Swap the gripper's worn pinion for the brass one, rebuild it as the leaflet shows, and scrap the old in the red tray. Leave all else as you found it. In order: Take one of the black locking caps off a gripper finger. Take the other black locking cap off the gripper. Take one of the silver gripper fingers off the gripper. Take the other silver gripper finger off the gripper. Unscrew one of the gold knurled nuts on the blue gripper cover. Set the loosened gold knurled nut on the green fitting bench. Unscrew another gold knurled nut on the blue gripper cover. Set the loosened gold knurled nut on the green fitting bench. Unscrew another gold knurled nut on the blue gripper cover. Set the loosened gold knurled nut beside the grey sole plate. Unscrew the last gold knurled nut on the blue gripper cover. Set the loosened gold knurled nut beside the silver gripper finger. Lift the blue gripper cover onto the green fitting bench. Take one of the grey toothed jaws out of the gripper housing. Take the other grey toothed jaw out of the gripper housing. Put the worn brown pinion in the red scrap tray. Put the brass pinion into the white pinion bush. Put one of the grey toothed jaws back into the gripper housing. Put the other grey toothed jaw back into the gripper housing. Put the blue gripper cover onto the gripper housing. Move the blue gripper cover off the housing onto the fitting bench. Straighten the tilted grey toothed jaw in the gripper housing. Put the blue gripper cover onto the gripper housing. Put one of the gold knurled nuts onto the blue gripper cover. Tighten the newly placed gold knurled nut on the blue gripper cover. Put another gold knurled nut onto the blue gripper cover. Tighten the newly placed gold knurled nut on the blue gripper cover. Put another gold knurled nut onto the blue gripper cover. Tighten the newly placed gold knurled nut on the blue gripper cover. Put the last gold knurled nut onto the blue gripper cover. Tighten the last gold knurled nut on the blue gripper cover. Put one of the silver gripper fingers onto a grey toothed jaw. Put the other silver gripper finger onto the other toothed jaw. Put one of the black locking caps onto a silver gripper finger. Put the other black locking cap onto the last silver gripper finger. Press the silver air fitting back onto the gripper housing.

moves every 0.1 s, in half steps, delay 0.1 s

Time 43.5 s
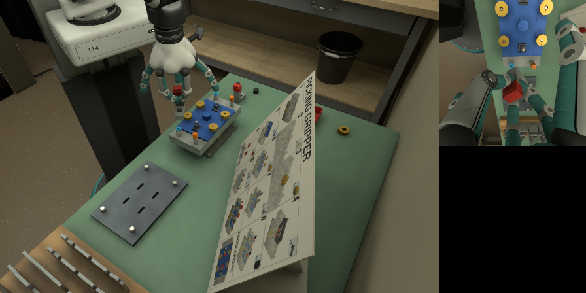C547 R474608401500600500503500400005t500490646i590471645m506509646r494509646l411471645e424469448

R454560473499432501500
R455588474500434500500
R458600474500440500500
R463592479499448501500
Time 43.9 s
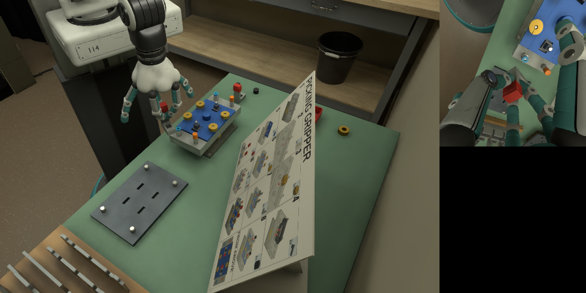C547 R463619395500600501558500418005t500490646i590471645m506509646r494509646l411471645e429472439

R470576485499456501500
R478552491497468500500t500511494m495492495r504490495
R486532495499480499500
R490514499
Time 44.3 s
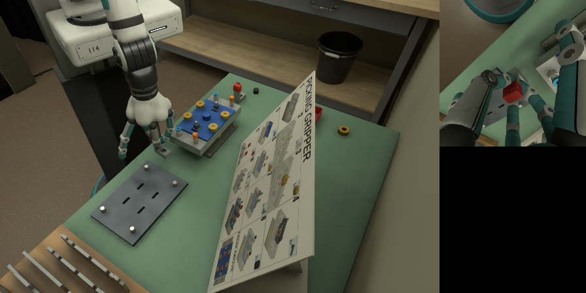C547 R457636391499600500581501442005t500490646i590471645m506509646r494509646l411471645e437479423

hold
hold
hold
R500500500
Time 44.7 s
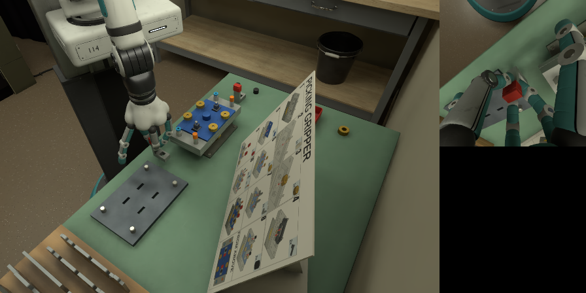C547 R456638391500600500584500445005t500490647i590471645m506509646r494509647l411471645e437480421

R500502500496498499500
R499512501493496496500
R499522501491496495500
R497524500
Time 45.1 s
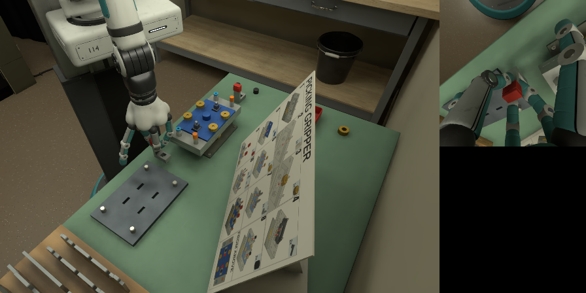C547 R456640391501600498584498446005t500490647i590471645m506509646r494509647l411471645e438481420

R497518500t500509495m497494496r504493495
Rt500503499m499498499r501497499
Rt500499500m500501500r499500500
Rm500501500r499501500
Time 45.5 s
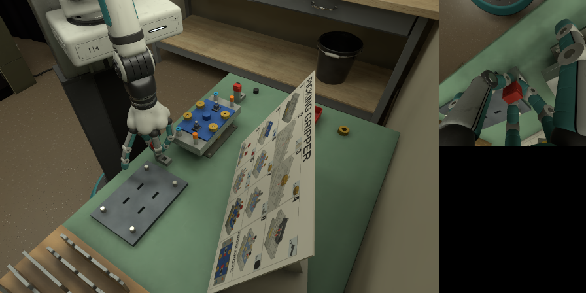C547 R456643390502600495585495447005t500490647i590471645m507509646r494509647l411471645e440483417

Rt500499500m500501500
Rt500499500m501501500r500501500
Rt500497500m502502500r498502500
Rt500493499i508498496m504505499r496505499l492498496
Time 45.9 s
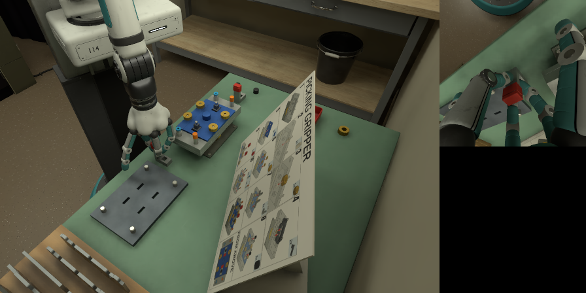C547 R456644390502600495585495447009t500488647i590471645m507511647r493510647l411471645e440483417

Rt500492500i515495491m505506500r495506500l487496492
Rt500494500i518494488m504505500l485495491
Rl487496491
Ri510497492l489496491
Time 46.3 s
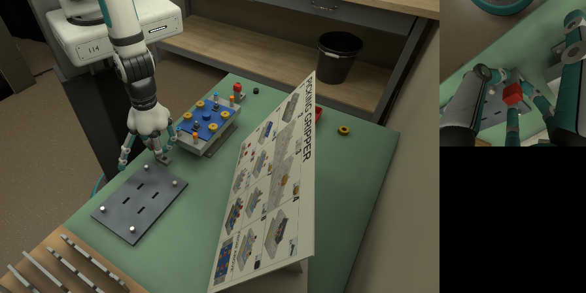C547 R456644390502600495585495447023t500480647i602467638m512516646r488515647l400468639e440483417

Rl492497493
Ri504499496l494498495
Ri502499498
hold
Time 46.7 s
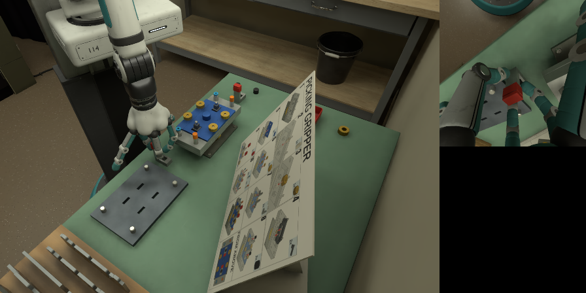C547 R456644390502600495585495447026t500479647i611464631m513517646r488517647l390464631e440483417

hold
R497488500
R497474500
R499452501
R499434501
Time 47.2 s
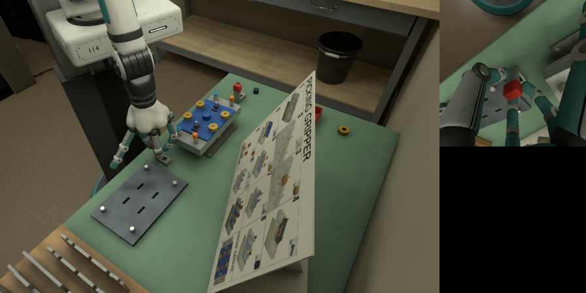C547 R456641390503600495585495447026t500479647i612463629m513517646r488517647l387463629e438481419

R499432501
R497440500
R497456500
R497472500
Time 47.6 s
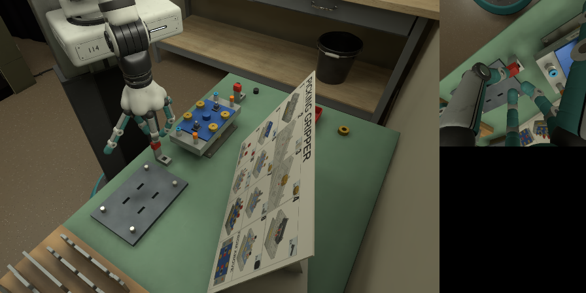C547 R456629390503600495585495447026t500479647i612463629m513517646r487517647l387463629e430474432

hold
R499496499
hold
hold
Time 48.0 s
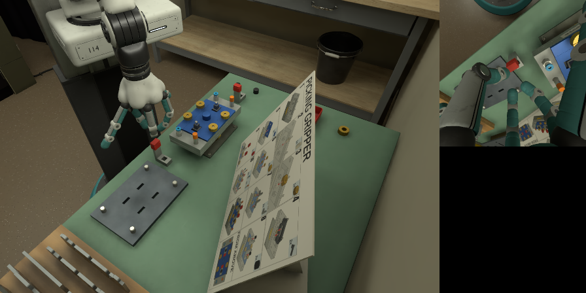C547 R456624390502600495585495447026t500479647i612463629m513517646r487517647l387463629e428472435

Rt500499500r500501500
Rt500490503i497501503m506508504r494508503l503501503
Rt500468507i488504510m519526507r481526506l512504509
Rt500450504i479507515m532544504r468544503l521507514
Rt500443497i477508515m534547497r466548497l523508514
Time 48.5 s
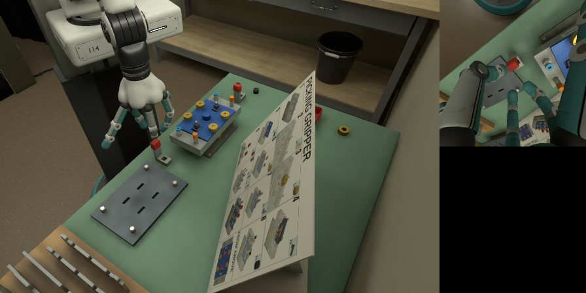C547 R456624390502600495585495447046t500468650i610464632m518525650r482524650l391464632e428472435

Rt500459493i483506509m525534493r475535493l517506509
hold
Rr495507497l504501502
hold
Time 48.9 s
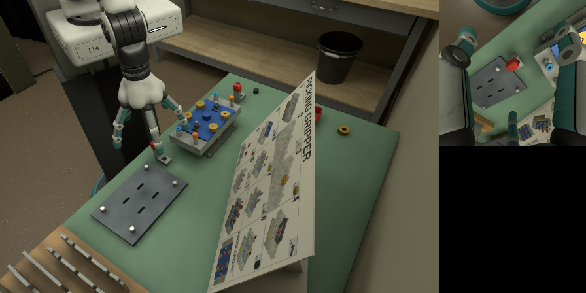C547 R456624390502600495585495447158t500412647i587472646m551570648r449570648l413472646e428472435

hold
R502498504500514500500t500506500i498501500m499499500r501498500l502501500
R506498511501534499500t500511500i494502500m497496500r503495500l505502500
R512500517501558499500t500512500i491503500m495493500r505493500l508503500
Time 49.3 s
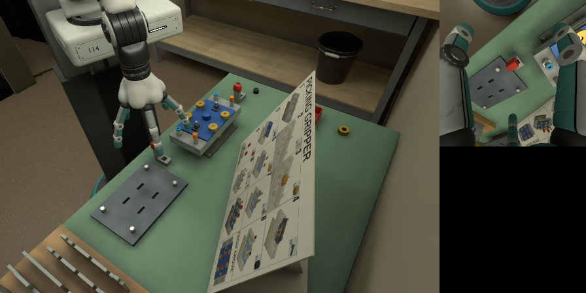C547 R456624391502600495582495443158t500411647i585472646m553572647r447573647l415472647e428472436

R516500521503578497500t500510500i490503500m494492500r506492500l509503500
R519500523503586497500t500507500i490503500m494492500r506492500l510503500
R519498526503590497500t500505500i490503500m493491500r506492500l510503500
R519498526504590496500t500504500i490503500m493491500r506491500l510503500
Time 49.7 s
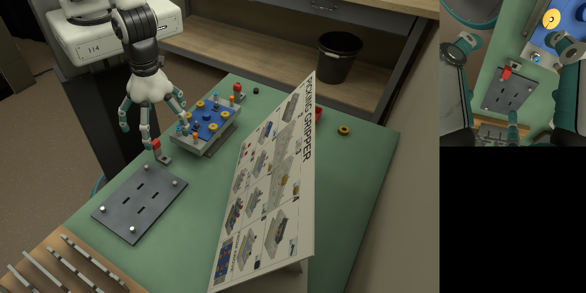C547 R460624394501600496548496413140t500424647i575476647m547564647r453564647l424476647e430472437

R519498523504588496500t500504500i489503500m493491500r506491500l510503500
R507500510501544499500t500505500i489504500m494491500r506491500l510503500
R490500490500472500500t500506500i489504500m494491500r507491500l510503500
R480498481499426501500t500507500i489504500m493491500r507491500l510503500
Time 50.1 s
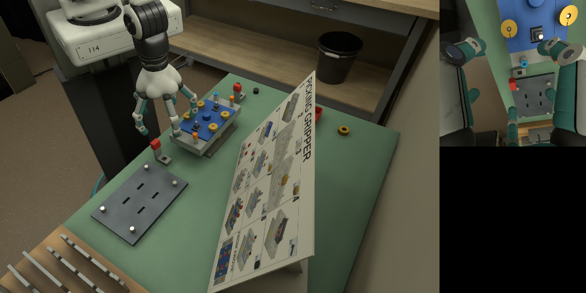C547 R464624399501600497487497401117t500430647i562480647m538552647r461553647l437480647e431472439

R475498477496412502500t500508500i488504500m493491500r507491500l511504500
R477498475496410502500t500509500i488504500m493491500r507491500l511504500
R477498475497410503500t500509500i489504500m493490500r507491500l511504500
R480500481497426503500t500508500i489503500m493490500r507490500l511503500
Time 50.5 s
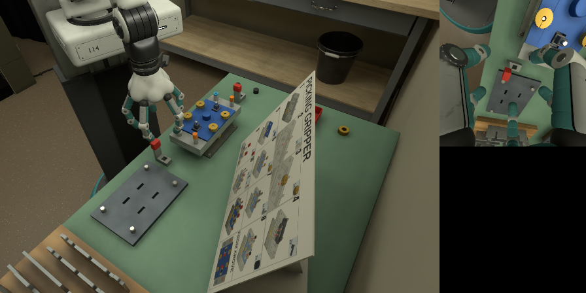C547 R460624395502600496539495408097t500438647i550484647m531543647r468544647l448483647e429472437

R491500495499476501500t500509500i489503500m493490500r507490500l511503500
R506498508500528500500t500510500i488503500m493490500r507490500l512504500
R515498519501564499500t500511500i488504500m493490500r507490500l512504500
R516500524503582497500t500511500i488504500m493490500r507490500l512504500
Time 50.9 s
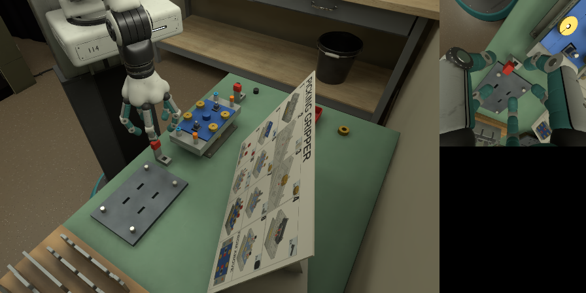C547 R458624393502600495564495424068t500451647i536488647m522531647r477532647l462487647e429472436

R519500523503588497500t500511500i495502500m496495500r507491500l512504500
R519498523503590497500t500512499i495502499m496495499r504495499l506502499
R519500523503590497500t500512499i496501499m497496499r503496499l505502499
R518500525504590496500t500512500i496501500
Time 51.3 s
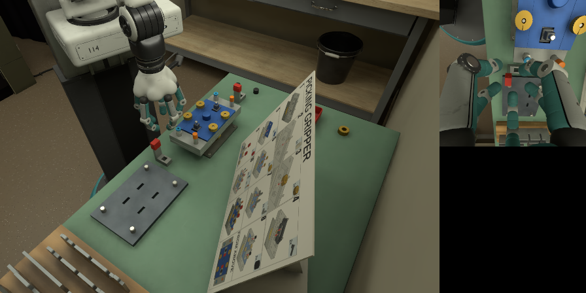C547 R463624398501600496504496400044t500464647i526491647m516523647r485521647l475492647e431472438

R519500523503590497500t500501499i496501498m497496498r503495498l506502498
R519500523503590497500t500503498i490503496m494492496r506492496l510503496
R521500525503590497500t500501500i500500501m500500501r500500501l500500501
R518502525503590497500t500502500i500500501m500500501r500501500l499500500
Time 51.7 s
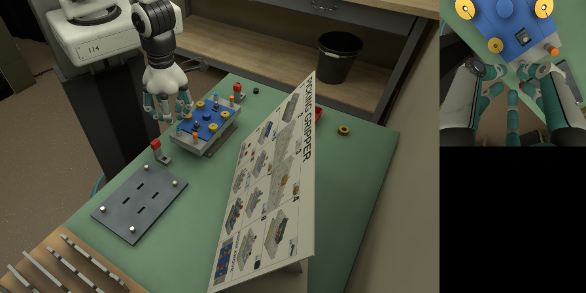C547 R467624403500600497446498416032t500473646i522493646m513519646r487518646l478493646e433472440

R519504523503592500500t500504499i497501499m498497499r502497499l503501499
R519504523503592500500t500500501i503499501m502502501r498502501l497499501
R519504523501590499500t500499501i501500501m501501501r499501501l499499501
R515504522501580499500t500502500i497501499m498498499r501498499l503501499
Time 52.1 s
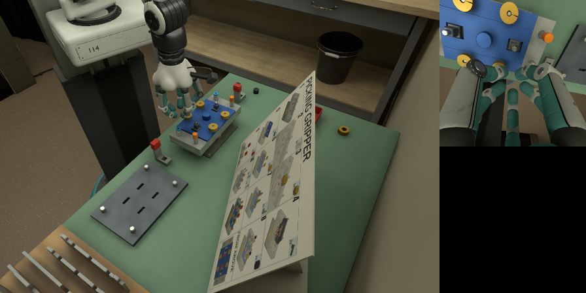C547 R472625409500600499402500479025t500476645i518494645m511515645r489515645l482494645e436473440

R513504518501568499500t500501501i502500501m502502501r498503501l497499501
R507502513501548499500l497499501
R503500508500530500500i504499501
R502500504500514500500
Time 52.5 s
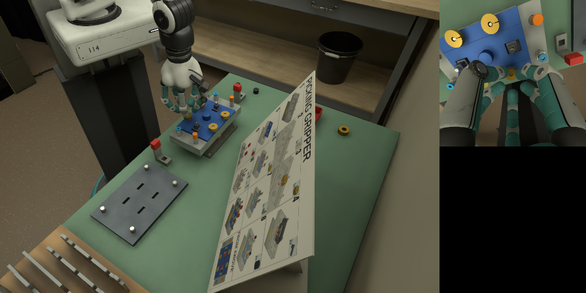C547 R476626413500600500405500530029t500476647i520493646m513517646r487518646l479493646e438473441

hold
R497498500m500501500
hold
hold
